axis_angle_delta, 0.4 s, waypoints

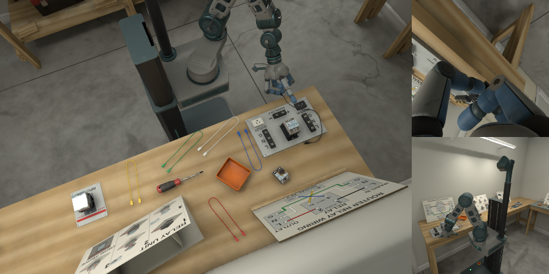R 337 -243 878, -1 -60 -80, 100 -1 0, 0, tips 0 -4 137, -24 0 99, 0 14 135, -130 0 132. Base. Camera -145 -754 1996, 8 38 -92, 92 -37 -7

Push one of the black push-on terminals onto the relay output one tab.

position: 0.1 2.4 -3.1; rotation: 0.88 0.42 0.21 0.2; thumb: 0.0 0.4 -0.3; index: 0.0 0.0 0.1; middle: 0.0 -0.5 -0.3; ring: 0.0 0.0 0.0
base: 0.0 0.0 0.0
